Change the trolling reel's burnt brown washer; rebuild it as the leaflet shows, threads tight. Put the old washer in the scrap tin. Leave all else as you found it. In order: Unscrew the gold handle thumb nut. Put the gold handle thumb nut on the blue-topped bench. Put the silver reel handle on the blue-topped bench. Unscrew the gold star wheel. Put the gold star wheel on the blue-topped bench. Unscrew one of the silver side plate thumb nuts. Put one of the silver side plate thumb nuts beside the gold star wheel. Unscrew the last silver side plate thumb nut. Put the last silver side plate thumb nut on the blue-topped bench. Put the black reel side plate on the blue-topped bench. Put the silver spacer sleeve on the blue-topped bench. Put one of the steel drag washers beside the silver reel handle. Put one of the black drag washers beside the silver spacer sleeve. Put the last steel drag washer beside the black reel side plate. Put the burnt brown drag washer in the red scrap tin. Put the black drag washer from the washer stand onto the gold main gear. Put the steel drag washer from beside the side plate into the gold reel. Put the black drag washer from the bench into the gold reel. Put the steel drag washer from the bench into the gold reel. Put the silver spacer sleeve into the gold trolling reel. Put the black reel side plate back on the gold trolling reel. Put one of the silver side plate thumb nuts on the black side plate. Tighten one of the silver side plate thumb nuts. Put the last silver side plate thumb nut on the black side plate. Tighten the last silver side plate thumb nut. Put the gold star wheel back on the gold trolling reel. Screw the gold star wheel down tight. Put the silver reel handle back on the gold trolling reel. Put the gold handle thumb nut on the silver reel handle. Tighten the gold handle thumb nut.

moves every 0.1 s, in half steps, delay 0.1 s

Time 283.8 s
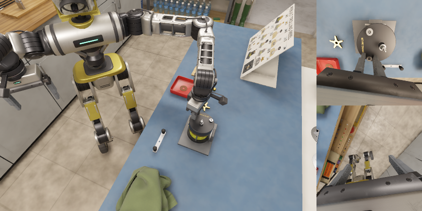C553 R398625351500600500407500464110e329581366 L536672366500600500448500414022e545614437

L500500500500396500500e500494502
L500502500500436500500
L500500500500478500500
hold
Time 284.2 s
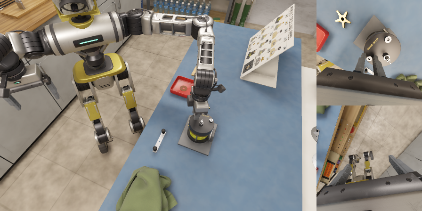C553 R398625351500600500407500464110e329581366 L536672366500600500507500400022e545613437

hold
L500500500500500500487
hold
hold
hold
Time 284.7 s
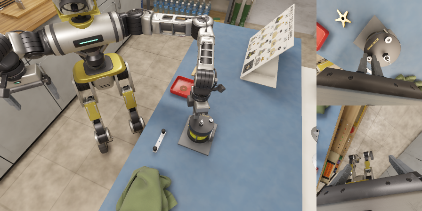C553 R398625351500600500407500464110e329581366 L536672366500600500507500400013e545613437

L500500500500510500496
L500500500500548500504
L500500500500590500500
L500500500500608500500
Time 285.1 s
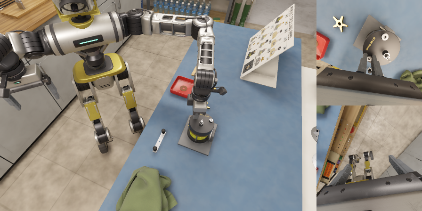C553 R398625351500600500407500464110e329581366 L536672366500600500482500402013e545613437

L500500500500610500500
L500500500500612500500e500496502
L500500500500612500500
L500500500500612500500
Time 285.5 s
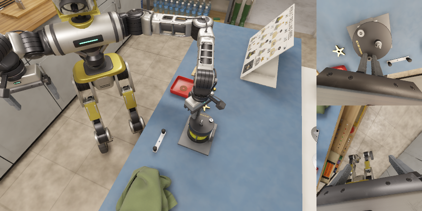C553 R398625351500600500407500464110e329581366 L536672366500600500414500449013e545614437

L502500500500612500500
L502500500500610500500e500496502
L502500500500610500500
L502500500500612500500
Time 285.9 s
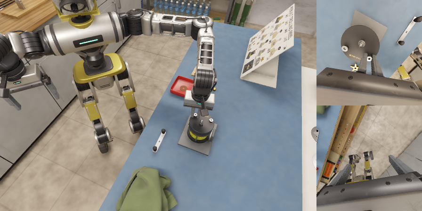C553 R398625351500600500407500464110e329581366 L536672366500600500405500532013e545614437

L502500500500612500500
L502500500500610500500e500496502
L502500500500610500500
L502500500500612500500
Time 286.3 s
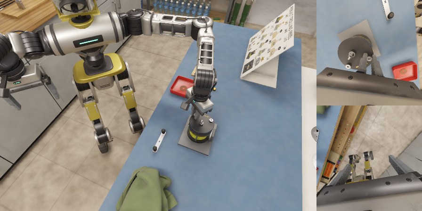C553 R398625351500600500407500464110e329581366 L536672366500600500462500592013e545614437

L502500500500612500500
L502500500500612500500e500496502
L502500500500612500500
L502500500498612500500
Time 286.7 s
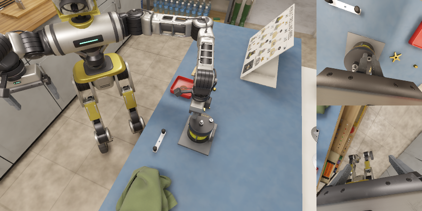C553 R398625351500600500407500464110e329581366 L536672366500600500545500589013e545614437

L502500500498610500500
L502500498500610500500
L502500498500604500500e500498502
L502500498498564500500
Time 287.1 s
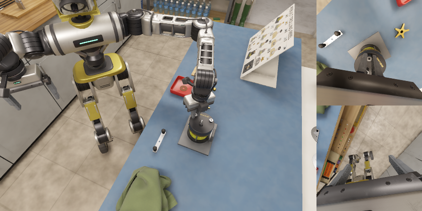C553 R398625351500600500407500464110e329581366 L536672366500600500597500526013e545615438

L502500498498522500500
hold
hold
L500500498500498500510
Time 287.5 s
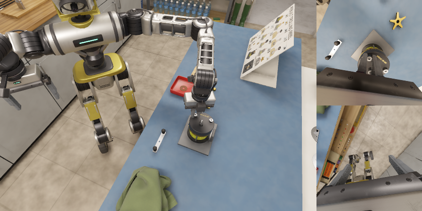C553 R398625351500600500407500464110e329581366 L536672366500600500600500506013e545615438

L500500498500498500509
L500500500
hold
L500500500500492500500
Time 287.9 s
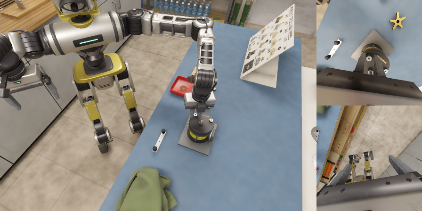C553 R398625351500600500407500464110e329581366 L536672366500600500600500507022e545615438

L500500500500454500500
L500500500500410500500
L500500500500392500500e498494498
L500500498500390500500
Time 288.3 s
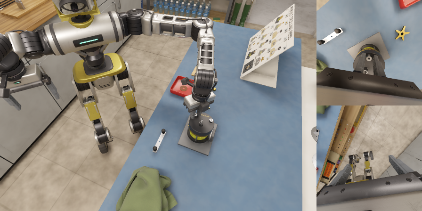C553 R398625351500600500407500464110e329581366 L536672366500600500586500551022e545615438

L498498498500388500500
L500500500500388500500
L500502500500388500500e500498500
L500500500502388500500
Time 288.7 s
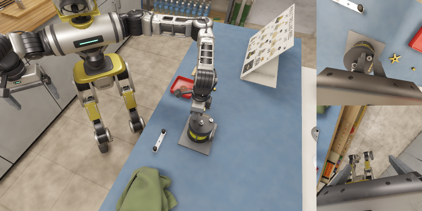C553 R398625351500600500407500464110e329582366 L536672366500600500518500598022e545615438

L500498500502388500500
L500500500500388500500e500494502
L500500500500390500500
L500500500500390500500
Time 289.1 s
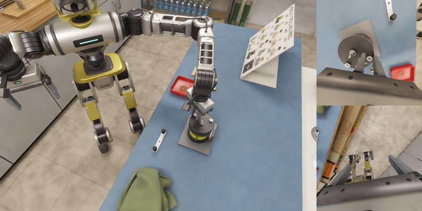C553 R398625351500600500407500464110e329581366 L536672366500600500437500578022e545614437

L500502500500388500500
L500500500500388500500
L500498500500388500500e500496502
L500500500500388500500
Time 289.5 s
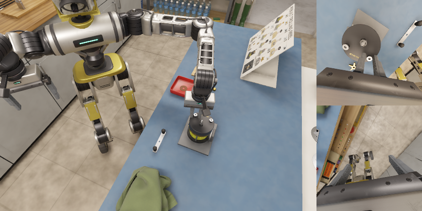C553 R398625351500600500407500464110e329581366 L536672366500600500400500504022e545614437

L500500500500388500500
L502502502500390500500e500498500
L502500500500390500500
L500498500500388500500
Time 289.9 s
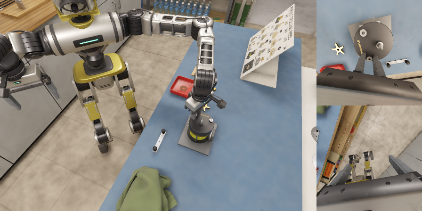C553 R398625351500600500407500464110e329581366 L537672366500600500431500427022e545614438

L498500500500388500500e500496502
L500502500500396500500
L500500500500436502500
L500500502500478500500
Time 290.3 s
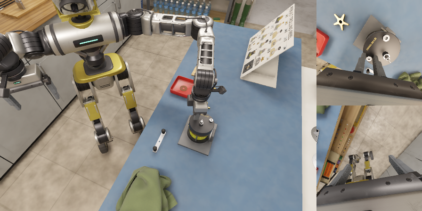C553 R398625351500600500407500464110e329581366 L536672366500600500506500400022e545613437

hold
L500500500
L500500498500502500478
hold
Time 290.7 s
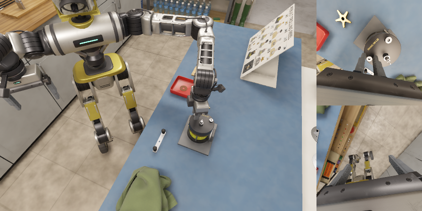C553 R398625351500600500407500464110e329581366 L537672366500600500507500400017e545613437

hold
L500500500
L500500500500506502500
L500500500500542500500
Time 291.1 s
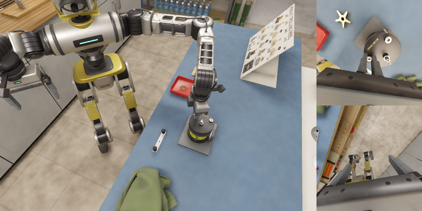C553 R398625351500600500407500464110e329581366 L537672366500600500506500400013e545613437

L500500500500582500500
L500500500500598500500e500496502
L500500500500600500500
L500500500500602500500
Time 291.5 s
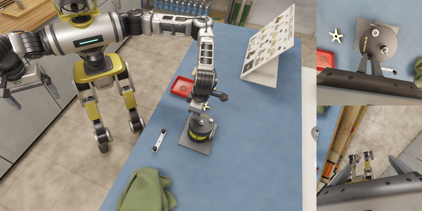C553 R398625351500600500407500464110e329581366 L537672366500600500448500415013e545613437

L500500500500602500500
L500500500500602500500e500500500
L500500502500602500500
L500500502500600500500
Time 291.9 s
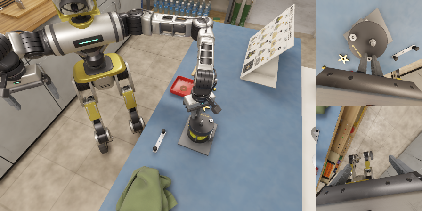C553 R398625351500600500407500464110e329581366 L536672366500600500403500476013e545614437

L502500502500600500500e500498500
L502500502500602500500
L502500500500602500500
L502500500500600500500
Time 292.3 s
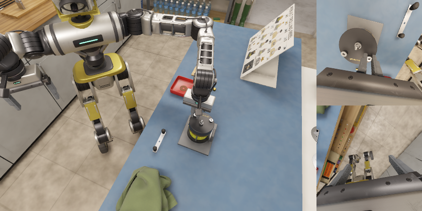C553 R398625351500600500407500464110e329581366 L536672366500600500420500559013e545614438

Re502500500 L502500500500600500500e500496500
L502500500500602500500
L502500500500602500500
L502500500500600500500
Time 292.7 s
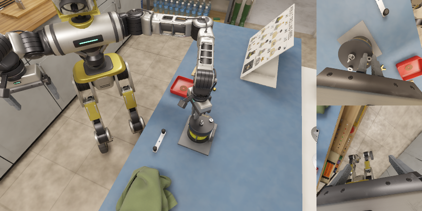C553 R398625351500600500407500464110e329581366 L536672366500600500475500597013e545614438

L502500500500600500500
Re500500500 L502500500500602500500e500494500
L502500500500602498500
L502500498498602498500
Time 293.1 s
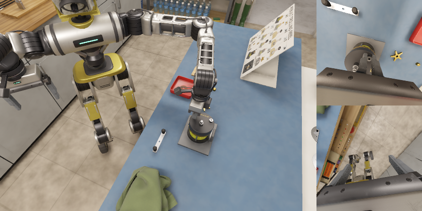C553 R398625351500600500407500464110e329581366 L536672366500600500549500587013e545614438

L502500498500604500500
L502500500500604500500
L500500502500596500500e500496502
L500500502500560500500
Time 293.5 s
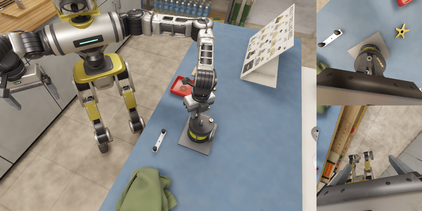C553 R398625350500600500407500464110e329581366 L536672366500600500596500528014e545615437

hold
hold
hold
L500500500500500500514
hold
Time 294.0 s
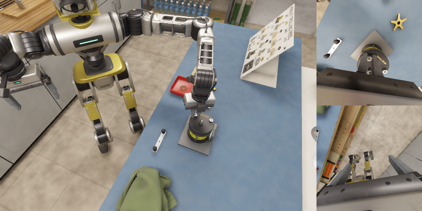C553 R398625351500600500407500464110e329581366 L536672366500600500599500511013e545614438

hold
hold
L500488500
L500470500
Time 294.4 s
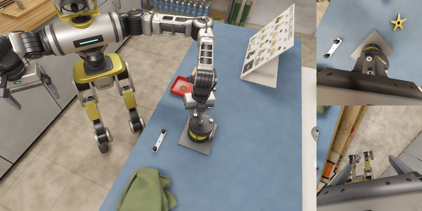C553 R398625351500600500407500464110e329581366 L536672366500600500599500511027e545614438

L500452500
L500444500
L507448513500484500540
L519460534500458500540
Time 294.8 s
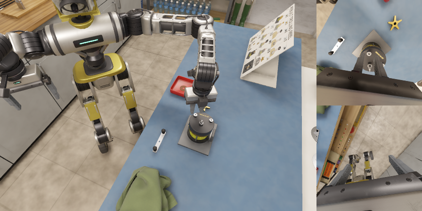C553 R398625351500600500407500464110e329581366 L536662366500600500599500511027e545612438

L533474557500442500540
L543488576500436500515
L547502583500434500500
L543514578502432500500
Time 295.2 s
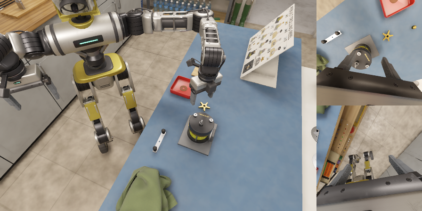C553 R398625351500600500407500464110e329581366 L543656378500600500587500549075e547611449

L538526568502432502500
L531540555500432500500
L522558540500430500500
L516572528500430500500
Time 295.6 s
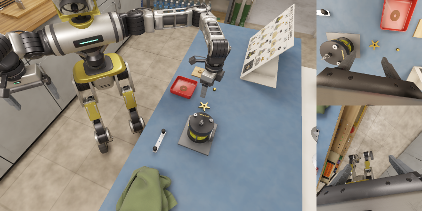C553 R398625351500600500407500464110e329581366 L552662393500600500551500586075e547614465

L511582517502432500500
L505588509502436500500e502508502
L502578502500446500500e503506494
L500558500498460500500e503504494
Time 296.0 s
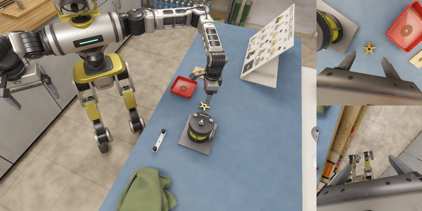C553 R398625351500600500407500464110e329581366 L554680397500600500501500600075e547617468

L498534500500476500500
L500512500500490500500
L500502500
hold
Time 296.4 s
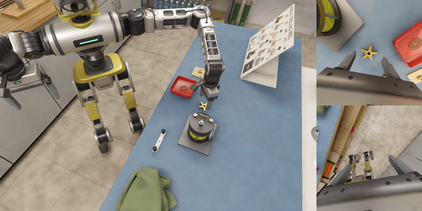C553 R398625351500600500407500464110e329581366 L554688397500600500480500598075e547618467

hold
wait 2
L500518500
L500536500500502500500
L500540500
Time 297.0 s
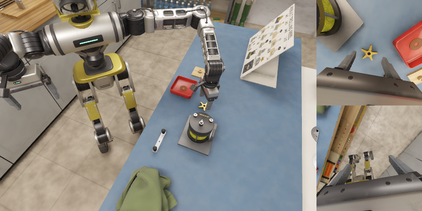C553 R398625351500600500407500464110e329581366 L554690397500600500480500598075e547618467

L500536500
L500528500
L500518500
L500508500
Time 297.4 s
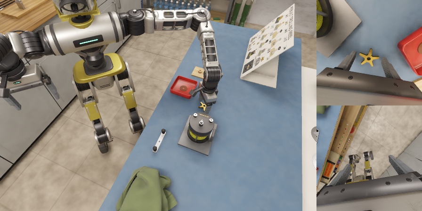C553 R398625351500600500407500464110e329581366 L554698397500600500481500598075e547619465

hold
hold
L500500500500500500479
hold
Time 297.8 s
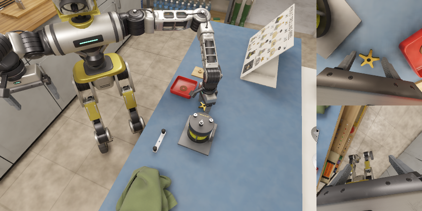C553 R398625351500600500407500464110e329581366 L554699397500600500481500598073e547620465

hold
hold
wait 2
L500480500500490500500
L500458500500476500500
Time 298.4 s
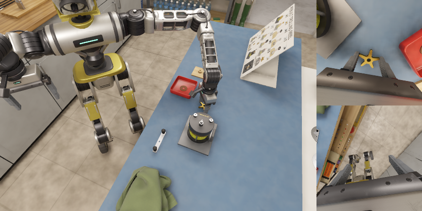C553 R398625351500600500407500464110e329581366 L554698397500600500480500598058e547620465

L500444500500454500500
L500440500500434500500
L500440500500424500500
L500440500500422500500
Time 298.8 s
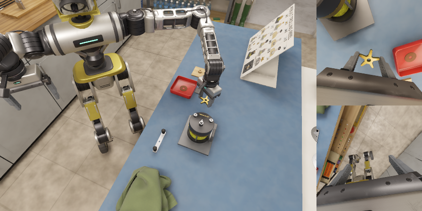C553 R398625351500600500407500464110e329581366 L554686397500600500443500582058e547618468

L500440498502424500500
L499444494502424500500
L497450490500422500500
Re500500500 L495454486500422500500e501486488
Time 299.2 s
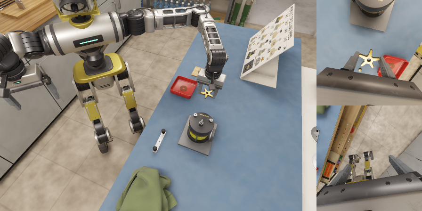C553 R398625351500600500407500464110e329581366 L554673396500600500407500536058e547616469

L494458481500424500500
L494462475500424500500
L493470471500422500500
L489474467500422500500
